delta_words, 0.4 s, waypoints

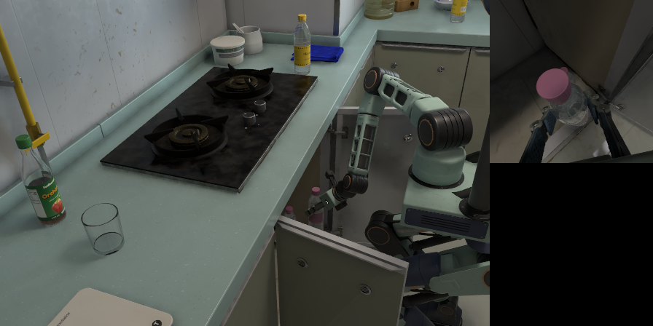R 197 1153 1421, -41 76 50, 77 0 64, 54. Camera 1512, -4 54 84, 100 7 0

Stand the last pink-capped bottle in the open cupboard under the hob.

R left 103 down 96 near 15 ccw 27 close 6
